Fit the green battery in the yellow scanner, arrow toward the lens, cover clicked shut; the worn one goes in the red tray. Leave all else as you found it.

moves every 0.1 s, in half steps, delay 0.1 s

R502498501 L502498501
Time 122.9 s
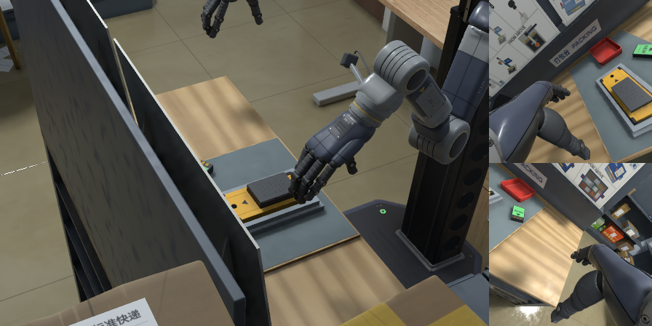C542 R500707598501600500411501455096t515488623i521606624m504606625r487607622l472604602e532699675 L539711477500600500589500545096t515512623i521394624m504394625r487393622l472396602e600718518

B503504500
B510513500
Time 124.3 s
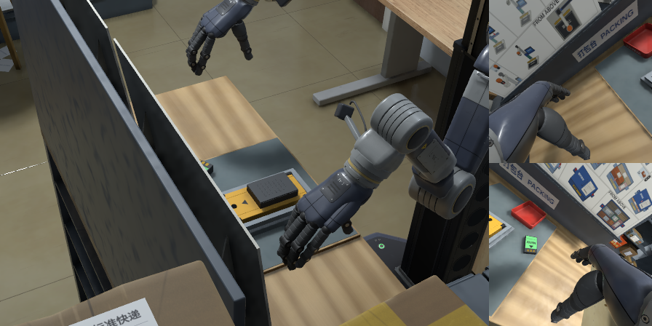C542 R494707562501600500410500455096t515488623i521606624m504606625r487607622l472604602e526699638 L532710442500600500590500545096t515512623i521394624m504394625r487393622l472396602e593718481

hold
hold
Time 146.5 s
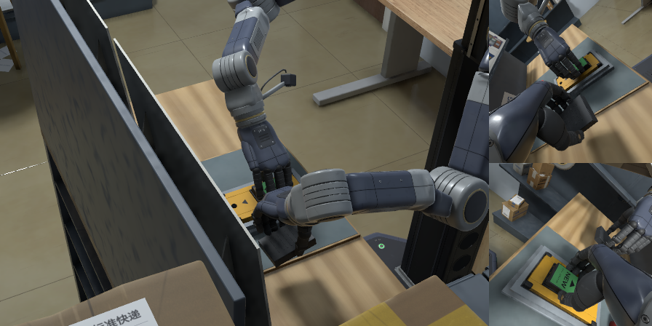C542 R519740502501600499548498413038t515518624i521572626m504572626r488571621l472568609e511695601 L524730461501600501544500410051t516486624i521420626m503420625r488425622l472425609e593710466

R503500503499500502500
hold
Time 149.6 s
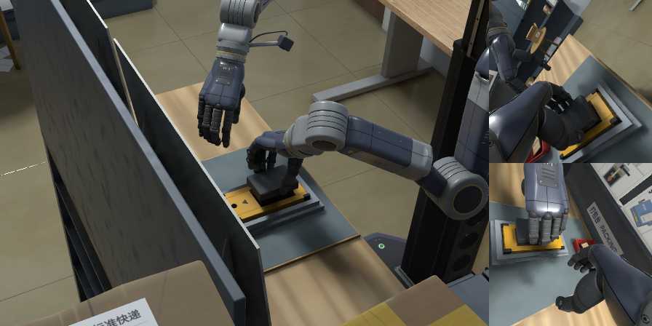C542 R497727531500600500470500404061t515509625i521585626m504586625r488586621l472588609e518695630 L520734503481598494540502409051t516486624i521420626m504420625r488425621l472425609e601723485

hold
L505508503
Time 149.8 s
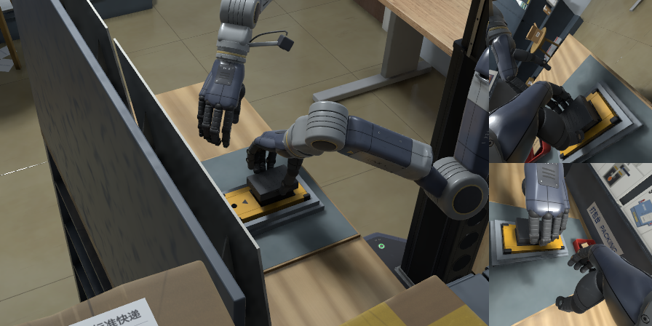C542 R497727531500600500470500404061t515509625i521585626m504586625r488586621l472588609e518695630 L520734503481598494540502409051t516486624i521420626m504420625r488425621l472425609e601723485

L505516505502502501500
L503520503
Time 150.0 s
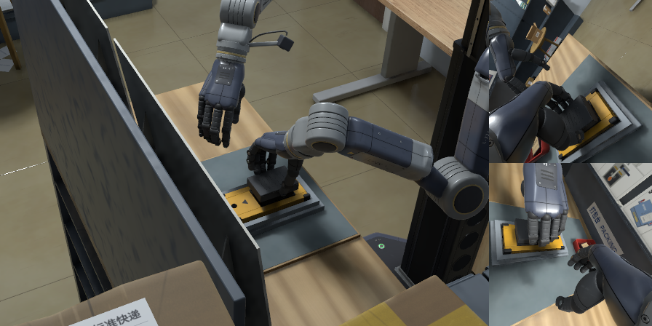C542 R497727531500600500470500404061t515509625i521585626m504586625r488586621l472588609e518695630 L520736504481598495540503408051t516486624i521420626m504420625r488425621l472425609e602724486

L502520499
L502520499
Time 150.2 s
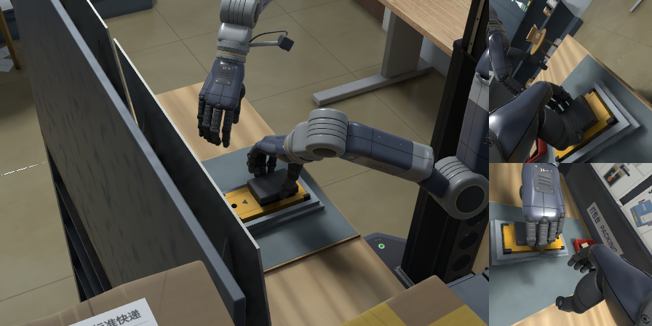C542 R497727531500600500470500404061t515509625i521585626m504586625r488586621l472588609e518695630 L520738504481598495540503408051t516486624i521420626m504420625r488425621l472425609e603724487

L502520499
L502520499
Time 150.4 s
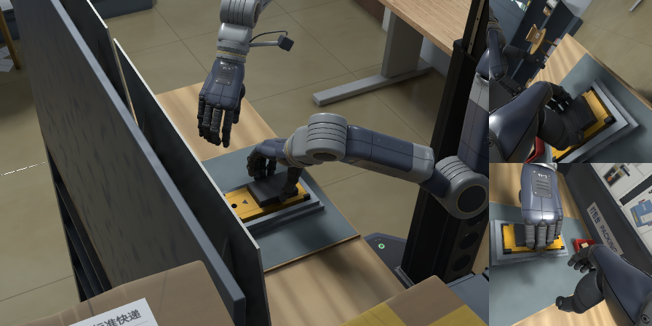C542 R497726531500600499470500404061t515509625i521585626m504586625r488586621l472588609e518695630 L520739504480598495540504408051t516486624i521420626m504420625r488425621l472425609e604724488

L502526499
L500526500
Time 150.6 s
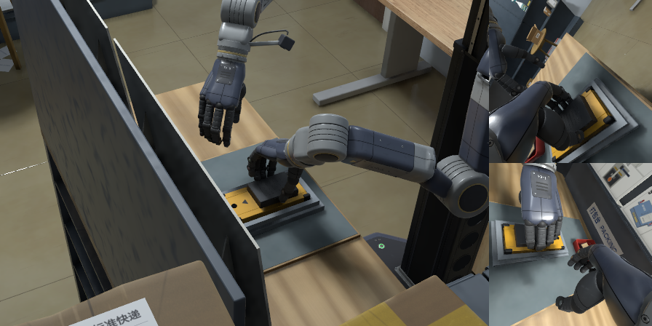C542 R498726531500600499470499404061t515509625i521585626m504586625r488586621l472588609e518695630 L520739504479598495540504408051t515486624i521420625m504420625r488425621l472425609e604725488

L500524500m501513497r500504500
L500516500
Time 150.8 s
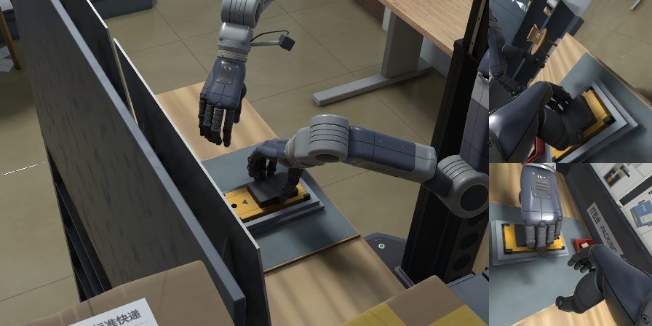C542 R498726531500600499471500404061t515509625i521585626m504586625r488586621l472588609e518695630 L520739504479598495540504408051t515486624i521420625m504420625r488425621l472425609e604725488

L500508500
L500500500
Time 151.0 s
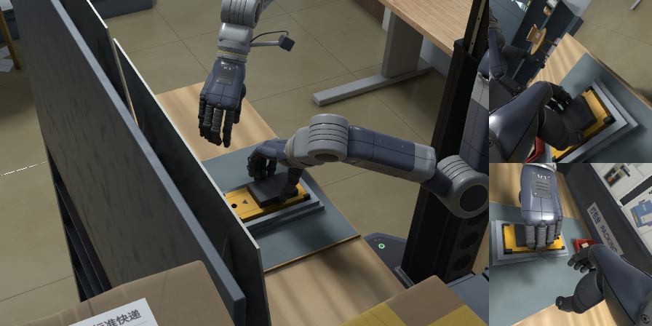C542 R497727531500600500470500404061t515509625i521585626m504586625r488586621l472588609e518695630 L520739504480598495540503408051t516486624i521420626m504420625r488425621l472425609e604724488

L502494501
L502492501
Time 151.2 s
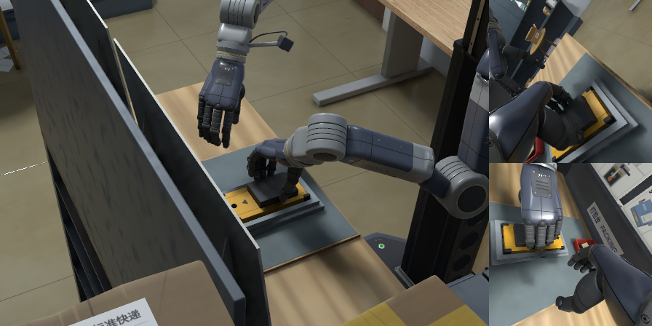C542 R497727530500600500470500404061t515509625i521585626m504586625r488586621l472588609e518695630 L520739504481598495540503408051t516486624i521420626m505420626r488425621l472425609e604724487

hold
R504498501
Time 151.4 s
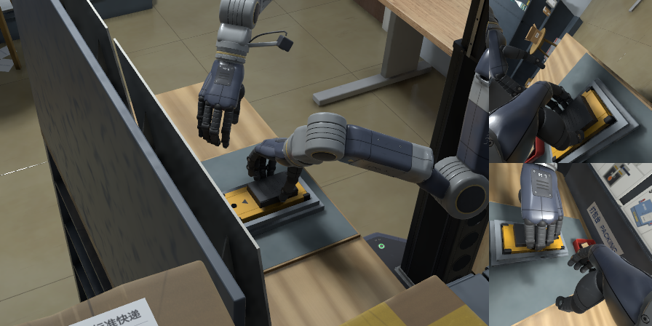C542 R497727531500600500470500404061t515509625i521585626m504586625r488586621l472588609e518695630 L520739504481598495540503408051t516486624i521420626m505420626r488425621l472425609e603724487

hold
hold
